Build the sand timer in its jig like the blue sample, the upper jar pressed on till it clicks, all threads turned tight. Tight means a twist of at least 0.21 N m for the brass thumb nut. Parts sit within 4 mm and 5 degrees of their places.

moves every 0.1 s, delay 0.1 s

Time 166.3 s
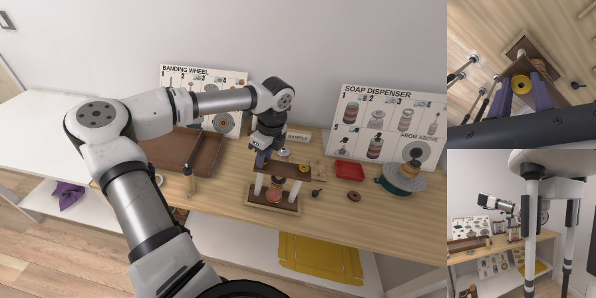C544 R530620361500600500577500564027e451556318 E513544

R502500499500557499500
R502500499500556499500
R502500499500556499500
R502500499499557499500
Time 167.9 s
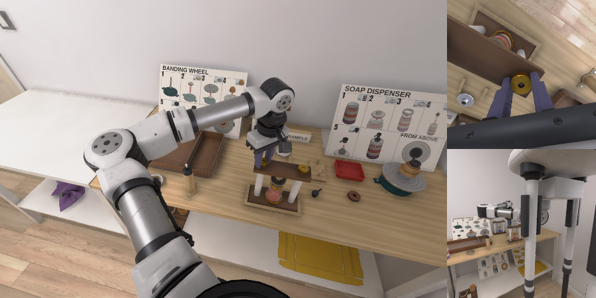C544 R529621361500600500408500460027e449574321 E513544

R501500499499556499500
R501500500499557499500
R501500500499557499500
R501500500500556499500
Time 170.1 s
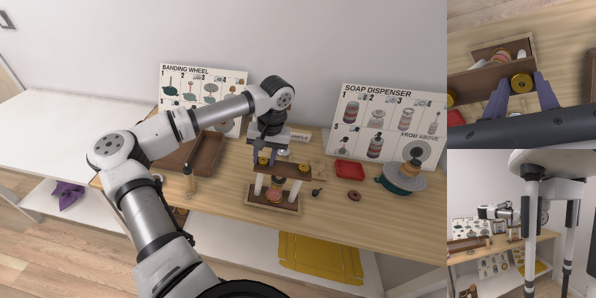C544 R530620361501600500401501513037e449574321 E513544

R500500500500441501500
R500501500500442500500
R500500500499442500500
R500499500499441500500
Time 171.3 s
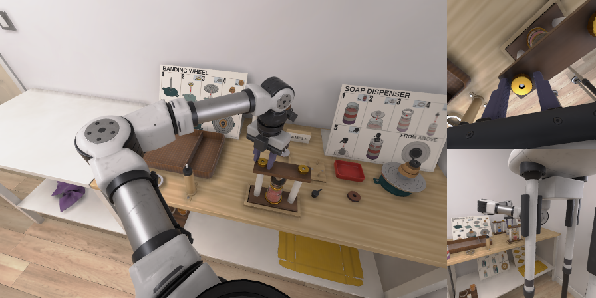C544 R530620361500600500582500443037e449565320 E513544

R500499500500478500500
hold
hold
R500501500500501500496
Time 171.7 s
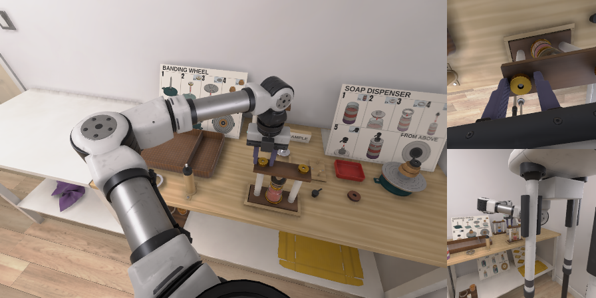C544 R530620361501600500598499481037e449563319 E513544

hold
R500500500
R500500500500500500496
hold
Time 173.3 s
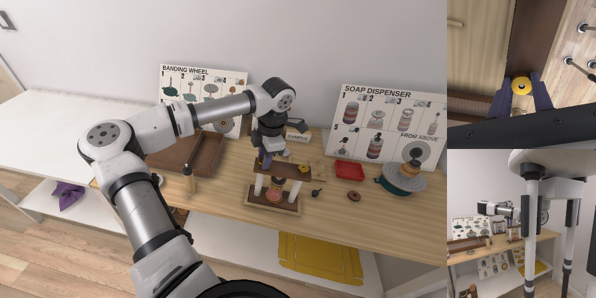C544 R530620360499600500510501401027e449568320 E513544

R500500498499555499500
R500500498499556499500
R500500499499556499500
R500500499499555499500
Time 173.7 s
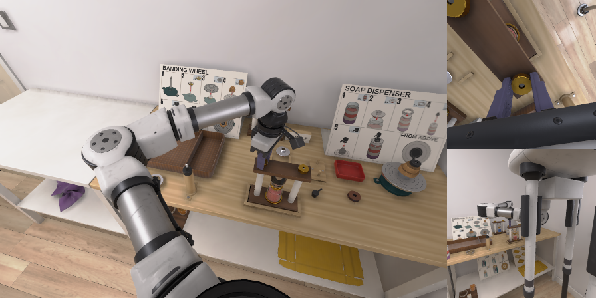C544 R530620360500600501433500426027e449572321 E513544

R499501499499555499500
R499501500500555500500
R499501500500555500500
R499501500500551499500
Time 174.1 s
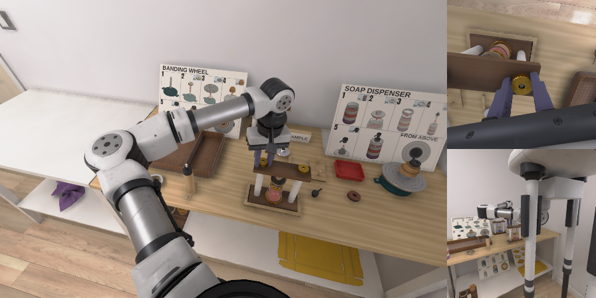C544 R529620360500600500400500509027e449575321 E513544

R500501500499532500500
R500501500500512500500
R500500500500503500506
hold
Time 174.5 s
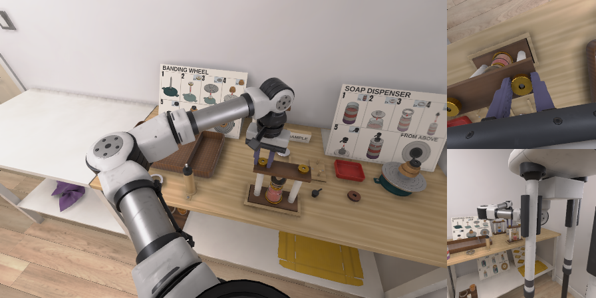C544 R529621360500600500407500536028e449576321 E513544

R500500500500501500506
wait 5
R500500500500501500540
R500500500500501500540
R500500500500501500540
R500500500500501500540
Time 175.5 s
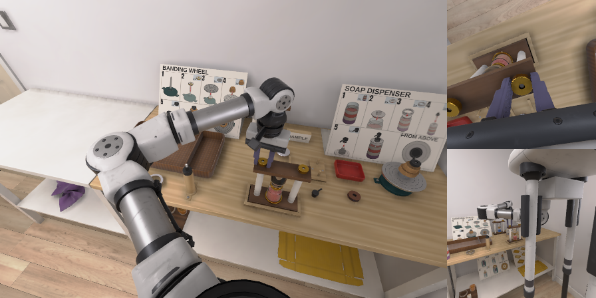C544 R529621360500600500407500537034e449576321 E513544

R500500500500500500539
hold
hold
hold
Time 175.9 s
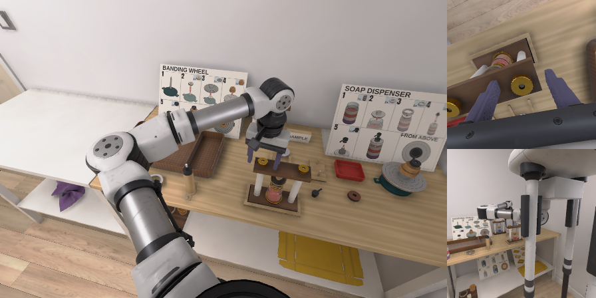C544 R529621360500600500407500537068e449576321 E513544

hold
hold
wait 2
R500494500
R500483500e501482499
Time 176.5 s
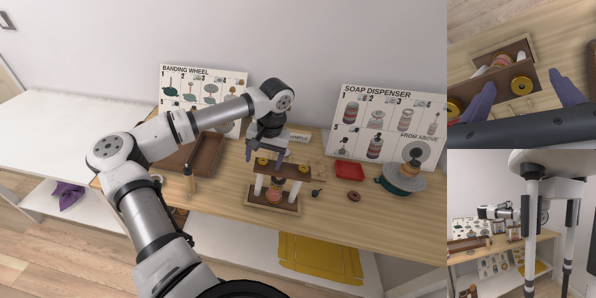C544 R529621360500600500407500537080e449576321 E513544

R500472499e499471496
R499463498
R496461488e496469490
R493463473e489463481
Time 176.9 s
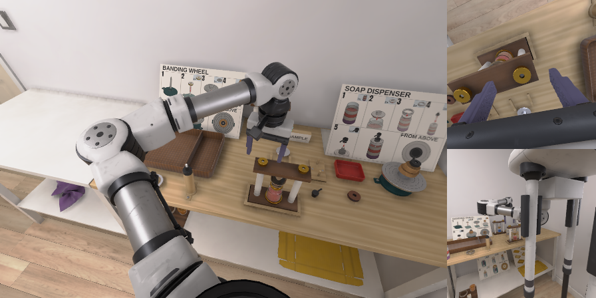C544 R529609360500600500407500537080e449566320 E513544

R490468462e483472477
R490473457
R491480462
R493486472
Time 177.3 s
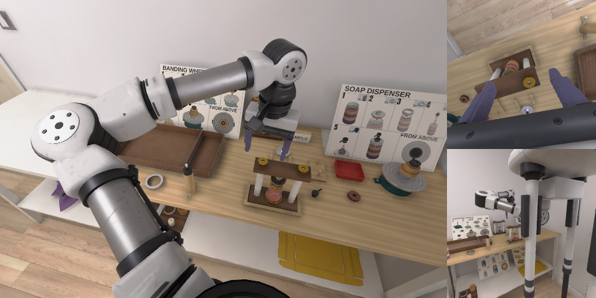C544 R525595345500600501407499537080e443554311 E513544

R496491483
R498497493
hold
hold
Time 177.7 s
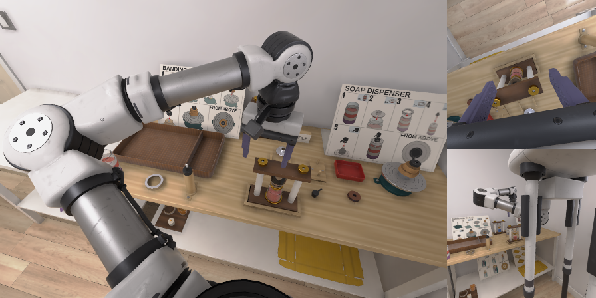C544 R523591336499600500407499537080e440552307 E513544

R500500500
hold
hold
hold
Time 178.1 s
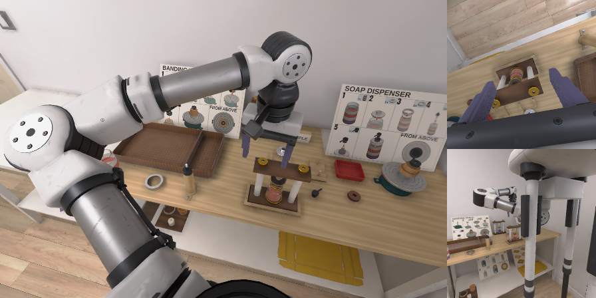C544 R523591336499600500407500537080e440552307 E513544

hold
hold
hold
hold
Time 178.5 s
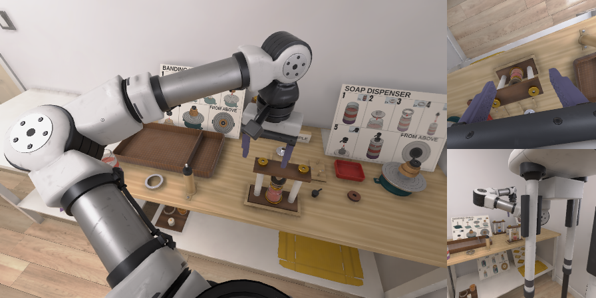C544 R523591336499600500407500537080e440552307 E513544

done
